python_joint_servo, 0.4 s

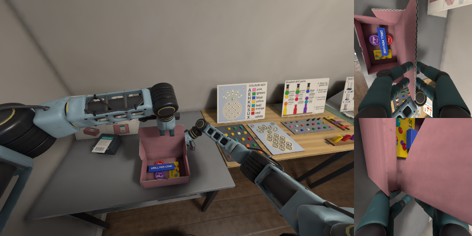R joints 48 20 -51 52 94 -70 -84, 559 -63 839, -3 72 -69, -3 69 72, 7, tips 19 -12 131, 19 11 131, -19 11 131, -19 -11 131. L joints 100 15 -90 99 74 -87 -98, 502 -22 1079, 44 -2 -90, 90 -3 44, 0, tips 19 9 130, 19 -7 130, -19 -15 129, -19 10 129. Torso joints 736. Base. Camera 138 -13 1444, 75 -11 -66, -15 -99 0
right.servo_j([0.843, 0.353, -0.894, 0.904, 1.637, -1.220, -1.463])
right.gripper.move(0.007)
right.move_thumb(0.019, -0.012, 0.131)
right.move_index(0.019, 0.011, 0.131)
right.move_middle(-0.019, 0.011, 0.131)
right.move_ring(-0.019, -0.011, 0.131)
left.servo_j([1.738, 0.268, -1.577, 1.722, 1.283, -1.512, -1.714])
left.gripper.move(0.000)
left.move_thumb(0.019, 0.009, 0.130)
left.move_index(0.019, -0.007, 0.130)
left.move_middle(-0.019, -0.015, 0.129)
left.move_ring(-0.019, 0.010, 0.129)
torso.move(0.736)
base.move(0.000, 0.000, 0.000)

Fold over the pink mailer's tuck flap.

right.servo_j([0.844, 0.352, -0.894, 0.901, 1.637, -1.220, -1.464])
left.servo_j([1.744, 0.294, -1.627, 1.967, 1.160, -1.546, -1.489])
left.move_thumb(0.019, -0.003, 0.125)
left.move_index(0.019, 0.010, 0.121)
left.move_middle(-0.019, -0.002, 0.124)
left.move_ring(-0.019, -0.004, 0.124)
